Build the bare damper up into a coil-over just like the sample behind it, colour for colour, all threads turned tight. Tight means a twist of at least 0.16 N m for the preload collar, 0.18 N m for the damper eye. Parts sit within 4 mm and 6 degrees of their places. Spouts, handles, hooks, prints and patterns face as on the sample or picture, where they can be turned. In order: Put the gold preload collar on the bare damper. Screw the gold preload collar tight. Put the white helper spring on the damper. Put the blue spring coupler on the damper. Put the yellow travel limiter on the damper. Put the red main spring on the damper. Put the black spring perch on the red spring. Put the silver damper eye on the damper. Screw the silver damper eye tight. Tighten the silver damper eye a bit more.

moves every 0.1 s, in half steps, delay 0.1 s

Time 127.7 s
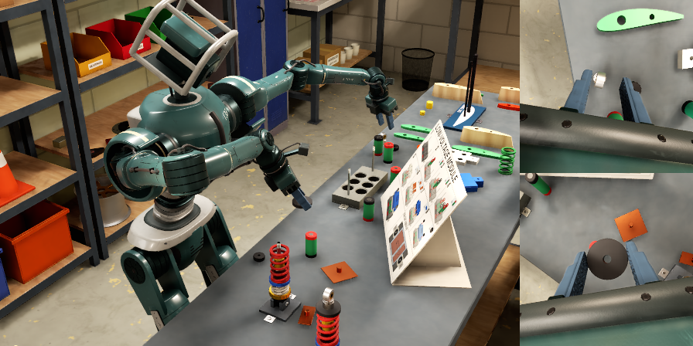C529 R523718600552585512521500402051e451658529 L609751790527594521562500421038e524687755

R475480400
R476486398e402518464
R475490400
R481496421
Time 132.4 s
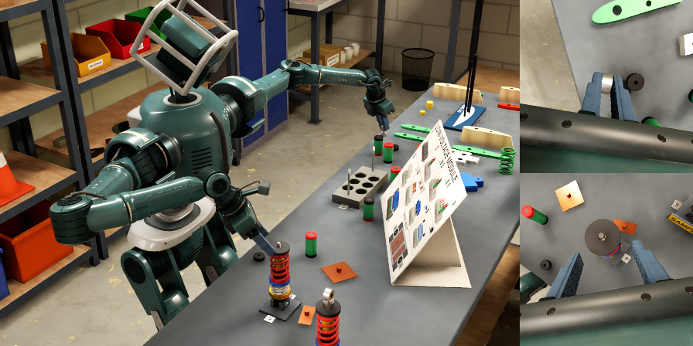C529 R498719557552585511521500402066e400675520 L607750787529594518551500414013e519687758

R414498441 L488422419500532500500e470508516
R418512436 L485432409500532500500e480510510
R419520432 L482442404499532502500
R421522433 L479450401497530501500
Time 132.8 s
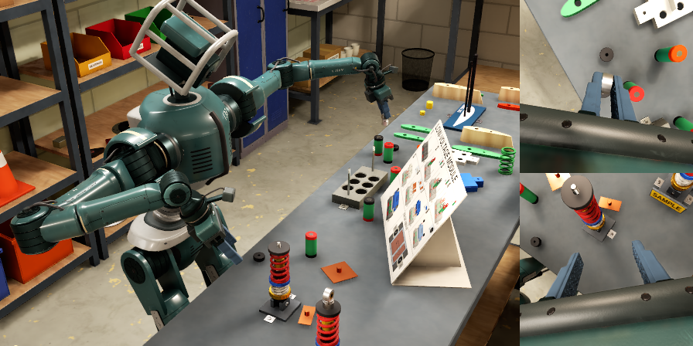C529 R477718543552584511521500402066e372689532 L604731768533594510528501404013e511689762

R431516440e444544551 L477456396497530501500
R448508458 L475460395499530502500
R470502476 L472464392499532502500
R489500490 L472468392497532501500
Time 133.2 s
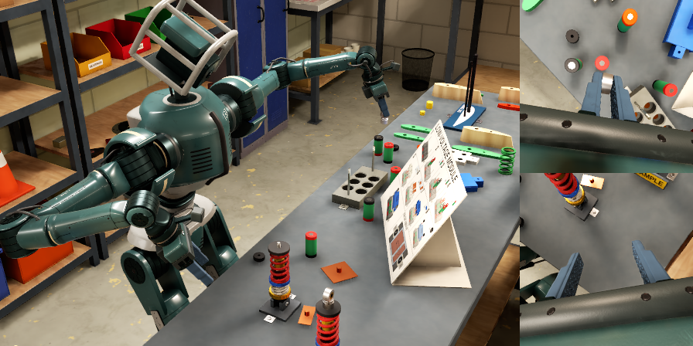C529 R464721533552585512521500402066e364696540 L600722749534594504509501400013e510689762

L470472392497532501500
L466474390499532502500
L463476392500532500500e521502488
L461478391498532499500
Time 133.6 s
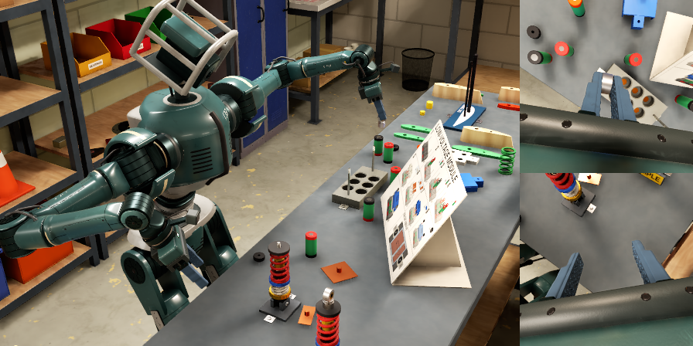C529 R463721531552585512521500402066e363696541 L592715723534594495482501402013e513688761

L461480393497532501500
L460482395499530502500
L457482392499532502500
L456484394499532502500
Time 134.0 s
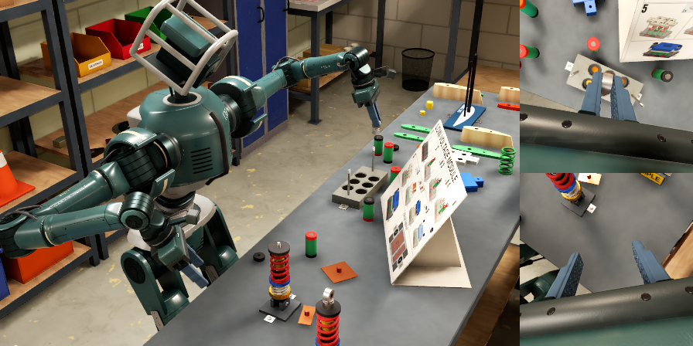C529 R463721532552585511521500402066e363696541 L584710700532594487460501408013e520686757

L454488395499532502500
L453488397498530499500
L451488396498530499500
L449488396499532502500
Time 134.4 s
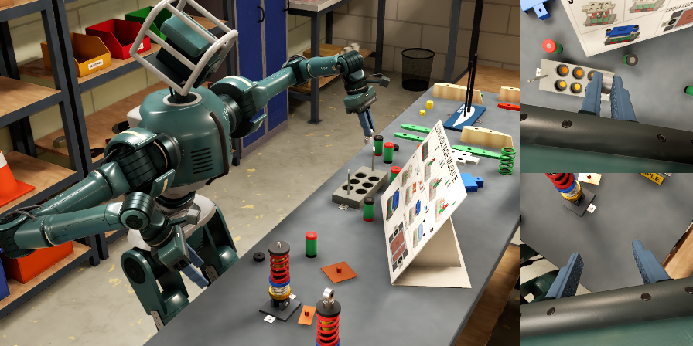C529 R463721532552585511521500402066e363696541 L574707678528594480440500420013e530682750

L449490396499532502500e549468451
L447492397498532499500e547466444
L446492399498532499500
L446494401499530502500
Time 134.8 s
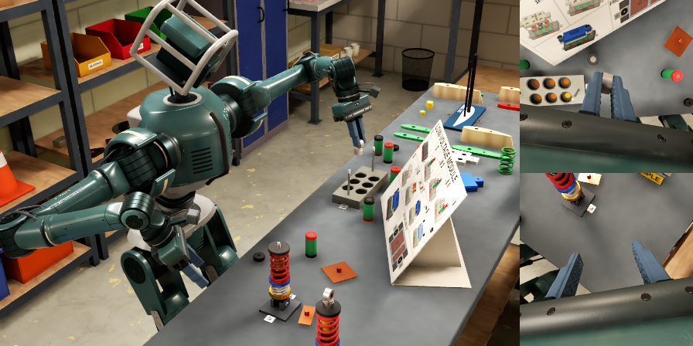C529 R463721532552585511521500402066e363696541 L565705658523594474425500434013e538677742

L444494400499530502500
L443496402500530500500
L441498401498532499500
L441498403498532499500e531476411
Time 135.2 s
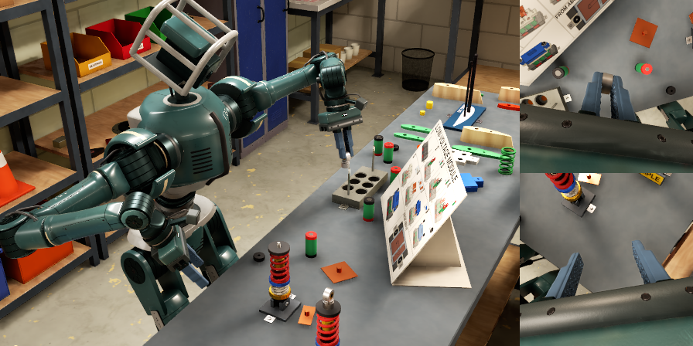C529 R463721532552585511521500402066e363696541 L551704634515594470410500455013e551670720

L441498403498532499500e524474407
L440498405499530502500
L438500405499530502500
L438502406498530499500
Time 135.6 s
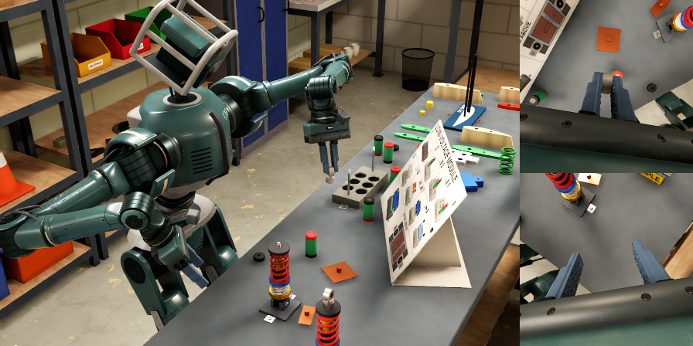C529 R463721532552585511521500402066e363696541 L539704613507594467403500478013e555666698

L436504406498532499500
L437504408498532499500
L436504406500530500500e484492398
L437506408500530500500e477494400
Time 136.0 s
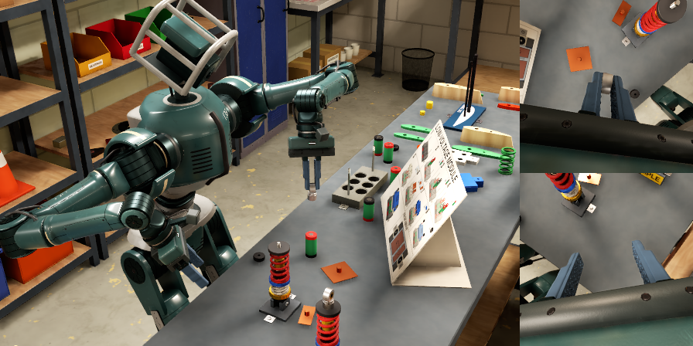C529 R463721532552585511521500402066e363696541 L525705592500594466400500501013e554664676

L437508408498530499500e472502405
L437512408497530501500
L450510421498526499500
L465510440498520499500
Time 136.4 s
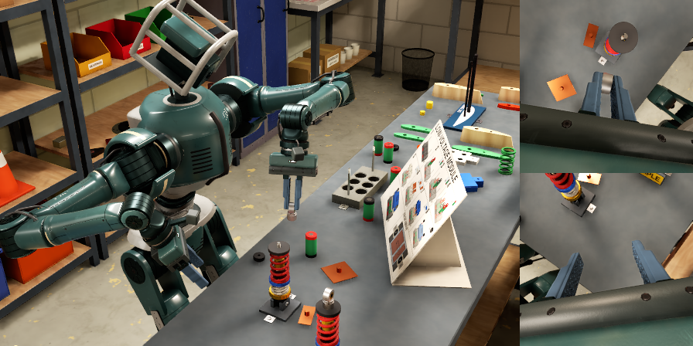C529 R463721532552585511521500402066e363696541 L513706575493594467402500521013e548665660

R499500502 L482506465500512500500
L496502486
L501500498
hold
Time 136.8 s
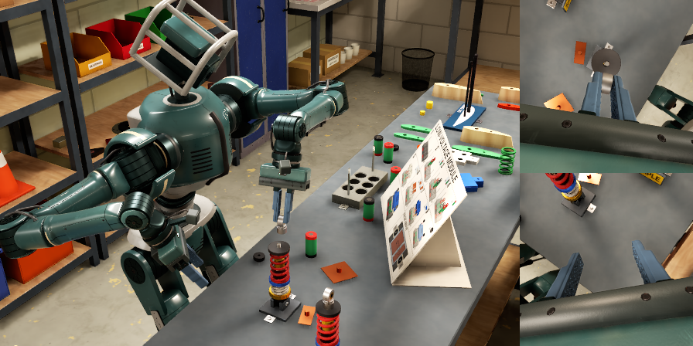C529 R463721532552585511521500402066e363696541 L508708566490594468405500530013e544667651

hold
hold
L496500486
L491502474
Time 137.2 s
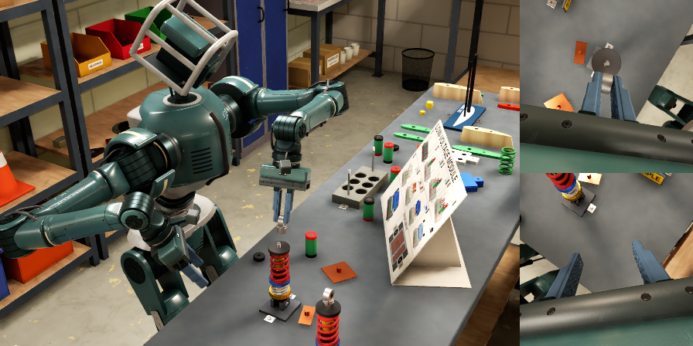C529 R463721532552585511521500402066e363696541 L508708566490594468405500530013e544667651

L490508472
L493512477498500499500
L495514488
L499514496
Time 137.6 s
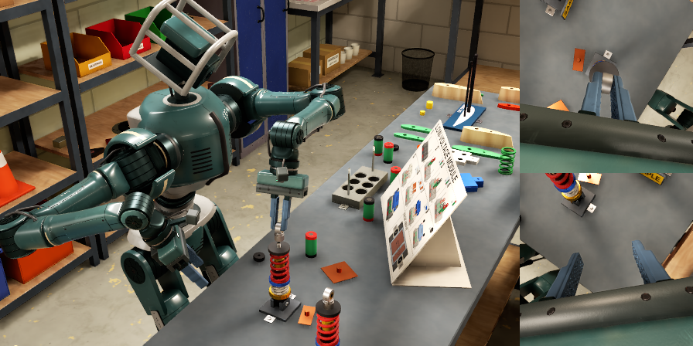C529 R463721532552585511521500402066e363696541 L507710560490594467405500530013e541667646

L500514500
L500512500
L500512500
L502514501
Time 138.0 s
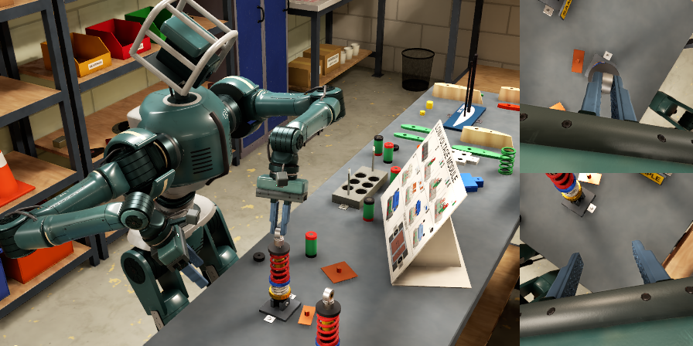C529 R463721532552585511521500402066e363696541 L506713560490594467405500530013e542669646

L502510501
hold
hold
L502508501502500501525
hold
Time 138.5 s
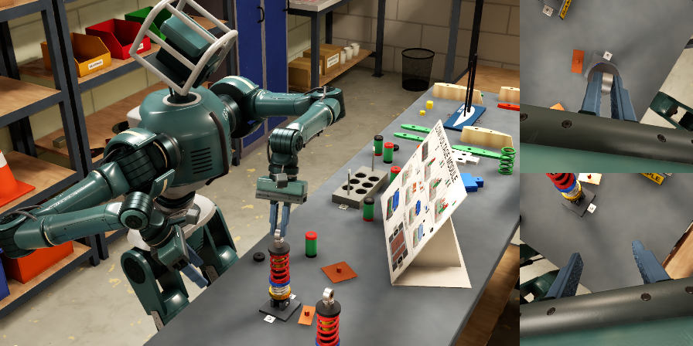C529 R463721532552585511521500402066e363696541 L506713560490594467405500530013e542669646

L502506501500500500500
L500500500
hold
hold
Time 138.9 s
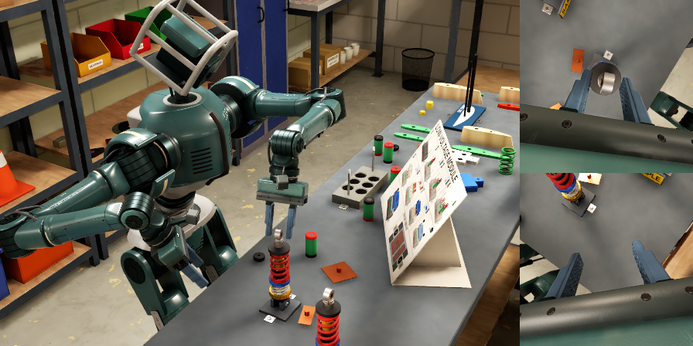C529 R463721532552585511521500402066e363696541 L507714560490594467405500530038e542670646

L500498500507500498500
L500494500519500493500
L499494502526500491500
L501496503528500490500
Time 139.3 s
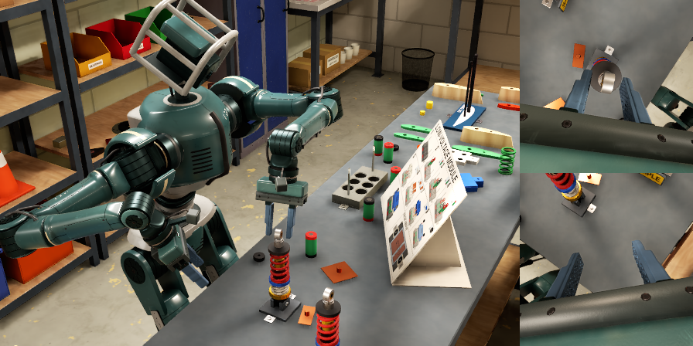C529 R463721532552585511521500402066e363696541 L507714560492597476405500530038e539668643

L501502503530500491500
L501506503531500489500
L501508503524500491500
L499504502
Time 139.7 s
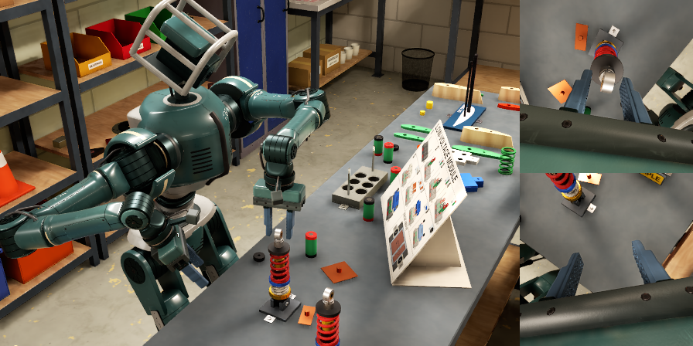C529 R463721532552585511521500402066e363696541 L507714561499600498405500530038e530666634

hold
hold
hold
L493498502
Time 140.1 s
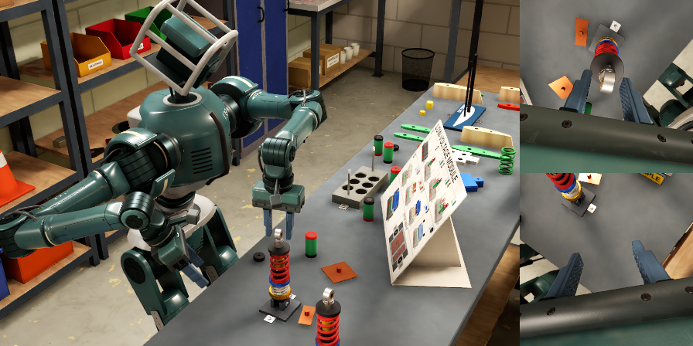C529 R463721532552585511521500402066e363696541 L507714561500600500405500530038e528666632

L485498501500498500500
L477500486500494500500
L471500472500488500500
L467500479500484500500
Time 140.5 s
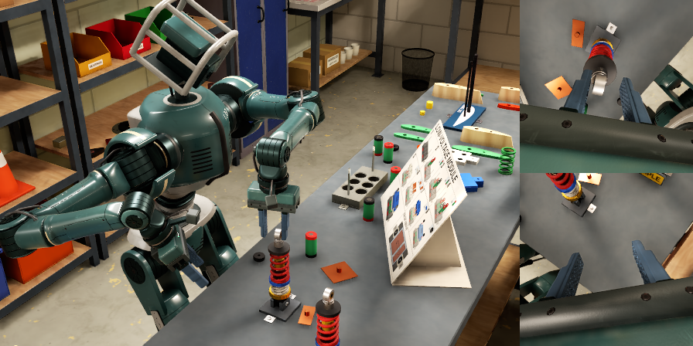C529 R463721532552585511521500402066e363696541 L503714558500600500403500526039e524666630

L465500497500482500500
L470500520500484500500
L482500536500484500500
L503500543499484502500
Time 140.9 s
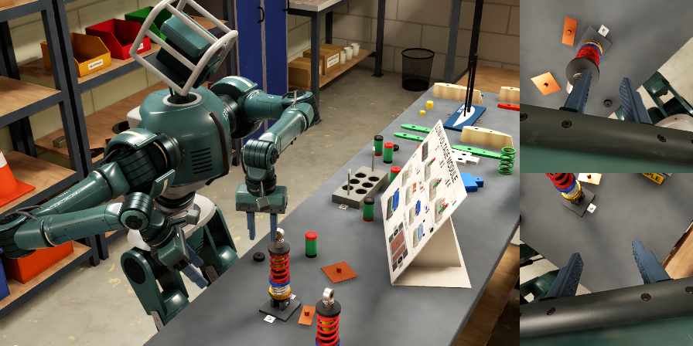C529 R463721532552585512521500402066e363696541 L497714560501600500401501516038e522665629

L518500542499482502500
L529500522502482501500
L535502501503484499500
L533502477500484500500
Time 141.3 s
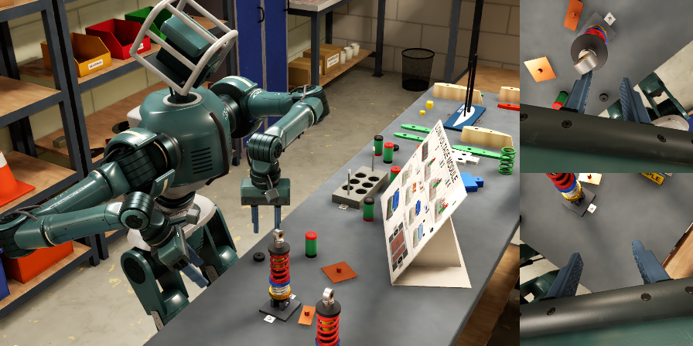C529 R463721532552585511521500402066e363696541 L501714566500600500400500503038e529664635

L525502462500482500500
L506502449500484500500
L489502450500484500500
L475500467498484499500
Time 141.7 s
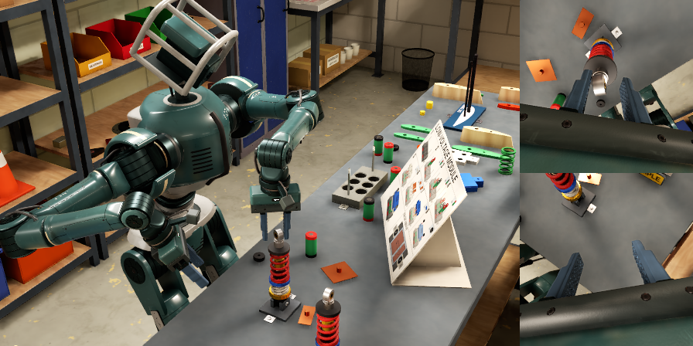C529 R463721532552585511521500402066e363696541 L504715558500600501400500491038e525665631

L469500486498484499500
L466500508500484500500
L470500528500484500500
L485498541500484500500
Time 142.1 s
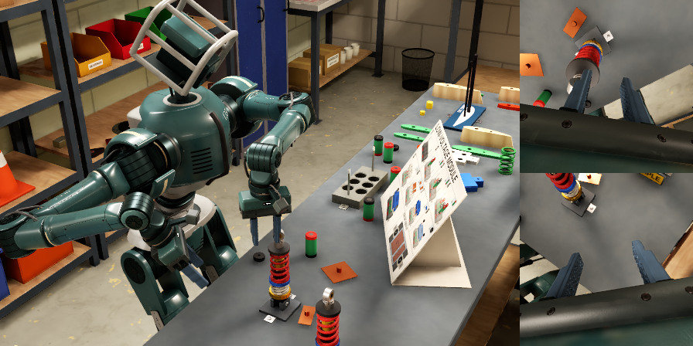C529 R463721531552585512521500402066e363696541 L498715557500600500403500477038e521665628

L502498545500484500500
L520500530500484500500
L532502512502482501500
L538500491502482501500
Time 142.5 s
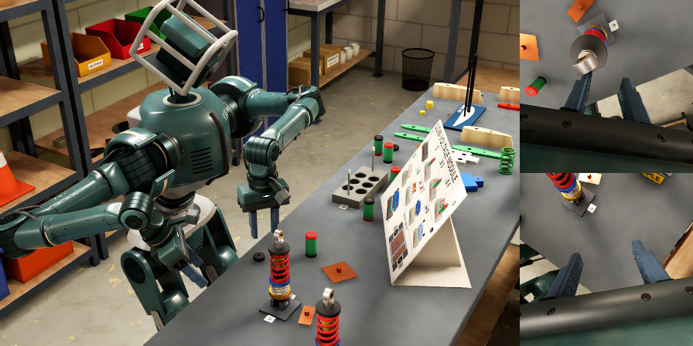C529 R463721532552585512521500402066e363696541 L499715564500600500406500467038e526663632

L536500472500484500500
L525500455498484499500
L507502452500484500500
L489502461500484500500
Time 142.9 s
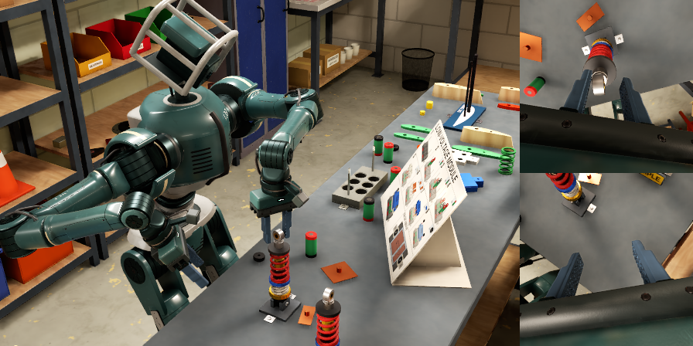C529 R463721532552585511521500402066e363696541 L506715556499600500411500454038e522665629

L476502476498484499500
L466500495498484499500
L462500515500484500500
L471500533500484500500
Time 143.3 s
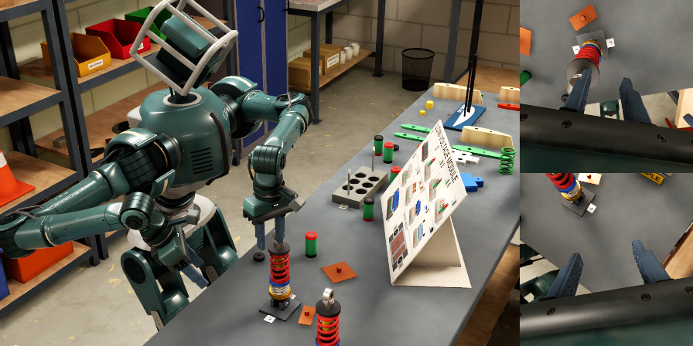C529 R463721531552585512521500402066e363696541 L500715554500600500418500443038e519665627

L485498541500484500500
L508498534500484500500
L526500523502484501500
L540502507502482501500
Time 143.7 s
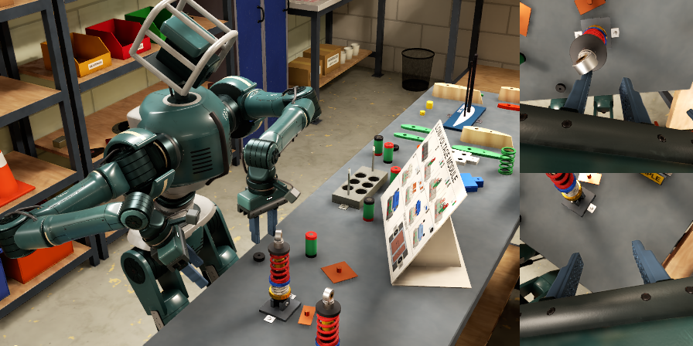C529 R463721532552585512521500402066e363696541 L499715561500600500424500435038e523663630

L544502487500482500500
L542502467500484500500
L527502456500484500500
L503502459500484500500
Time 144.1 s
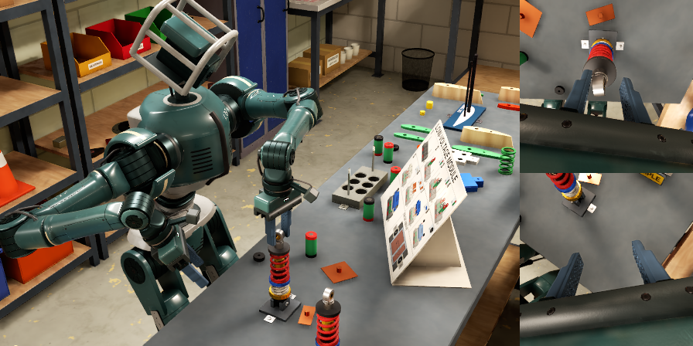C529 R463721532552585511521500402066e363696541 L507715557499600500433500426038e524664631

L485500468499484497500
L469500486498484499500
L460500502500484500500
L462500521500484500500
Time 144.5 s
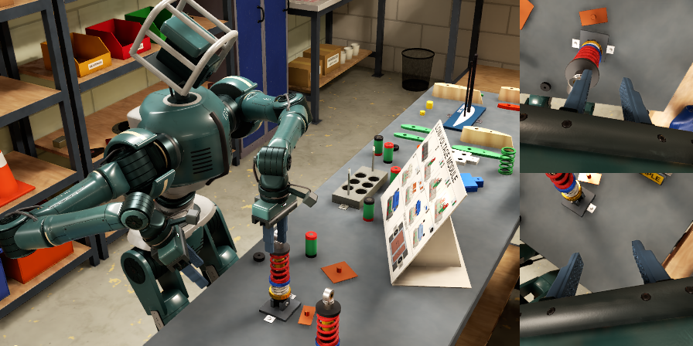C529 R463721532552585512521500402066e363696541 L503715552500600500444500417038e517665626

L466500533500484500500
L493498536500484500500
L513500531501484503500
L534500517502484501500
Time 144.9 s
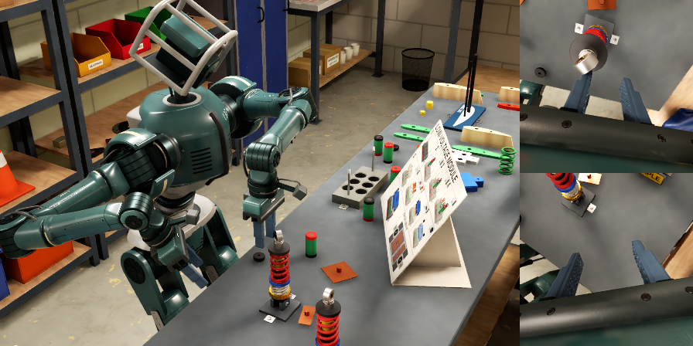C529 R463721532552585512521500402066e363696541 L499715558500600500452500412038e521662629

L544500506500482500500
L539500504500474500500
L523502507500462500488
L506500508501440498500
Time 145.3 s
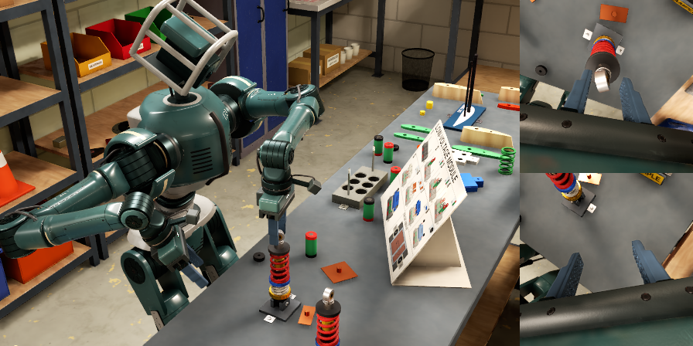C529 R463721532552585512521500402066e363696541 L507716560500600500472500404038e526662633

L499498504500426500500
L500500500500448500500
L502502501502480501500
hold
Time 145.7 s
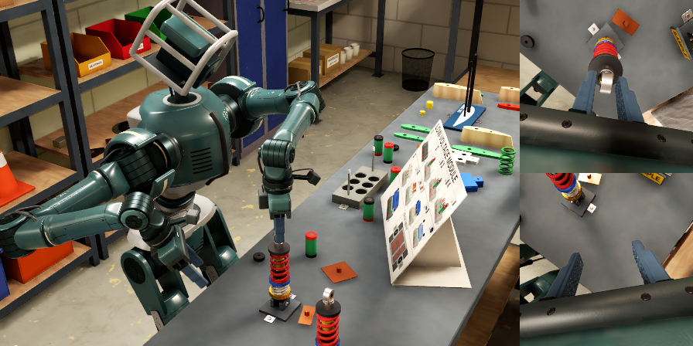C529 R463721532552585511521500402066e363696541 L507715561500600500508500400026e526660633

L498500499500500500483
hold
hold
hold
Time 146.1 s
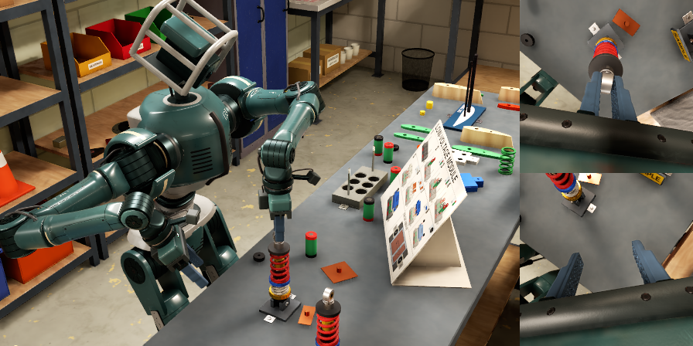C529 R463721532552585511521500402066e363696541 L507715561500600500509500400013e526660633

hold
hold
L500500500500540500495
L500500500500580500500
L500500500500594500500
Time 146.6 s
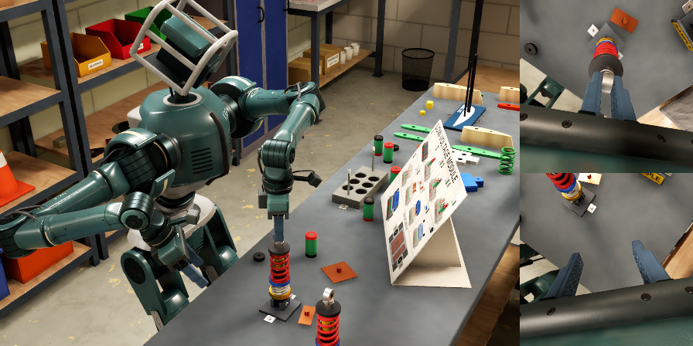C529 R463721532552585511521500402066e363696541 L507715561500600500489500401013e526661633

L500500500500596500500
L500500500500596500500
L500500500498594499500
L500500500498596499500
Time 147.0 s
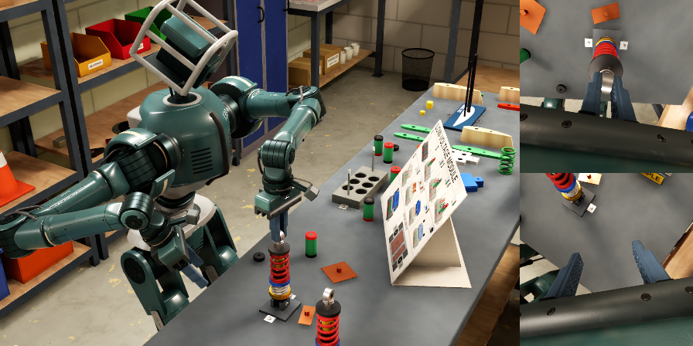C529 R463721532552585512521500402066e363696541 L507715561500600500422500438013e527664632

L500498500500596500500
L500498500500596500500
L501498503499596502500
L501498503499596502500
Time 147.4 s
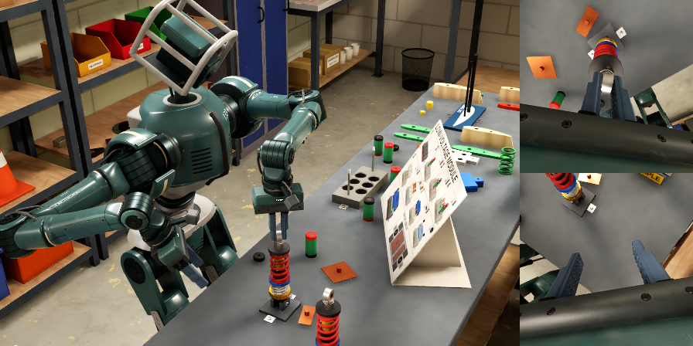C529 R463721532552585512521500402066e363696541 L507716561500600500400500495013e527666632

L502498501500592500500
L502498501500572500500
L502498501500548500500
L504498501499524502500
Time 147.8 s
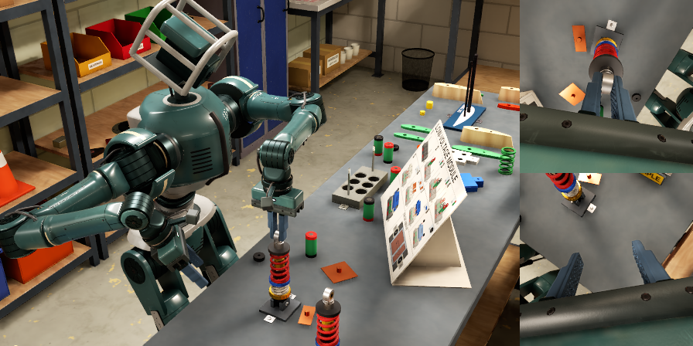C529 R463721532552585512521500402066e363696541 L506716561500600500414500552013e527667632

hold
hold
L504498501500538500500
L504498501498578499500
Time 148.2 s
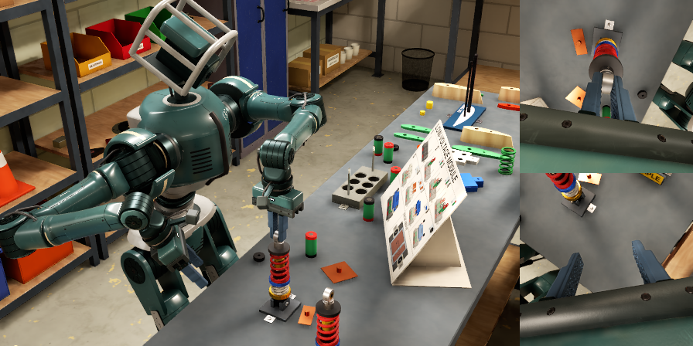C529 R463721532552585512521500402066e363696541 L506716561500600500420500560013e528668632

L504498501498596499500
L504498501500598500500
L504498499500598500500
L504498499498594499500
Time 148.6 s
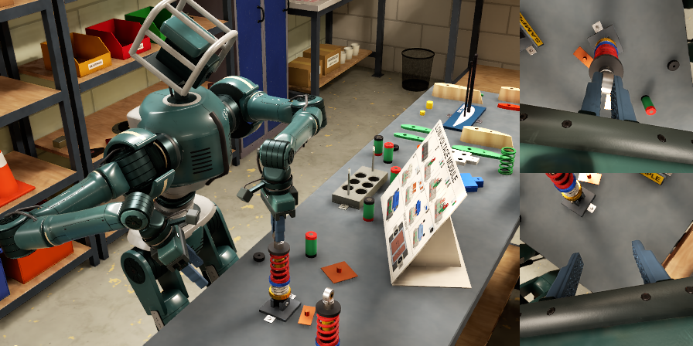C529 R463721532552585511521500402066e363696541 L506716561500600500478500597013e528669632

L504498499498574499500
L504498499500548500500
L504498499500524500500
hold
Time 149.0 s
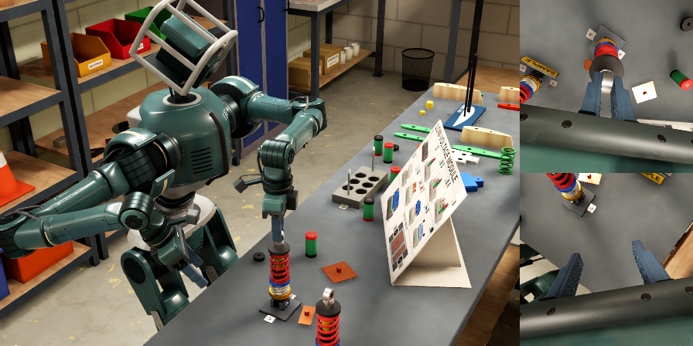C529 R463721532552585511521500402066e363696541 L506716561500600500524500597013e528670632

L504498499498504499500
hold
hold
L505498497498544499500
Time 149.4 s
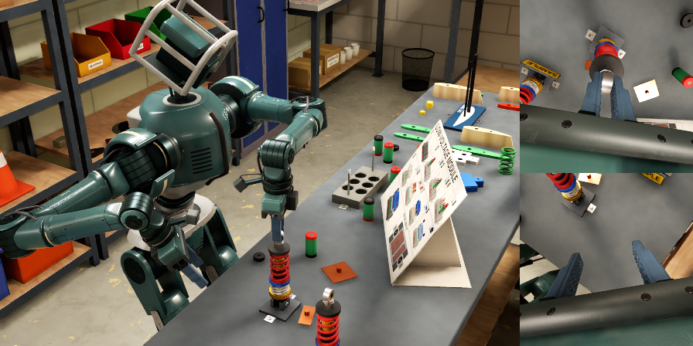C529 R463721532552585512521500402066e363696541 L506716561500600500526500597013e528670632

L505498497498582499500
L503498497498578499500
L503498497498552499500
L503498497498528499500
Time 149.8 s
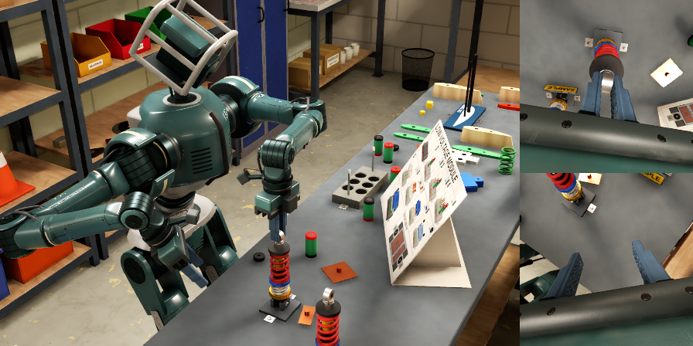C529 R463721532552585511521500402066e363696541 L506716561500600500565500576013e528671632

hold
hold
L503498497498502499525
hold
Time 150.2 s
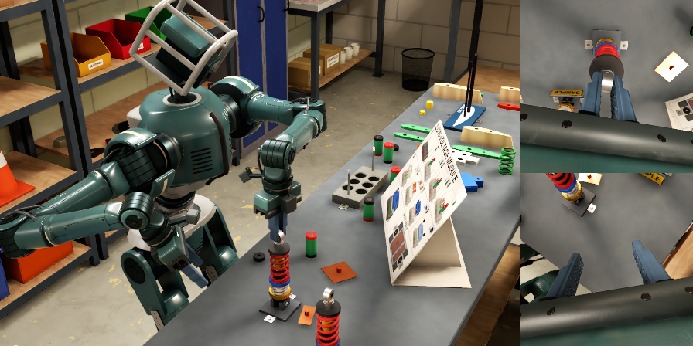C529 R463721532552585511521500402066e363696541 L506716561500600500570500572013e528671632

hold
L500500500500502500500
hold
hold
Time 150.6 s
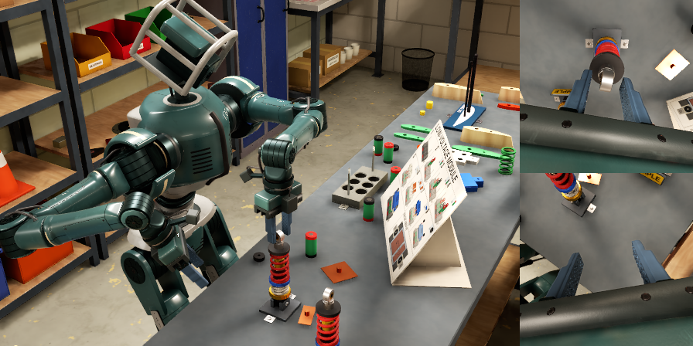C529 R463721532552585511521500402066e363696541 L507715561500600500571500571038e528671632

L500496500500500500537
L498480499
L496460501
L489436507
